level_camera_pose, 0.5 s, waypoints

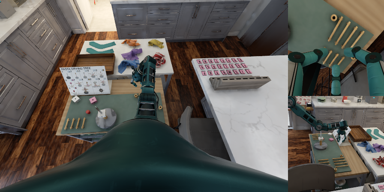R -35 684 498, 0 100 0, 100 0 6, 39, tips 0 -28 152, 24 14 152, -24 14 152. Base. Head -2 60. Camera 984, 0 86 50, 100 0 0
R491671374500600500600500506039t500500500i500500500m500500500 B500500500 E500500

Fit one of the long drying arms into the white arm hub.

R491675374500600500600500506041t500499500i501501500m499500500
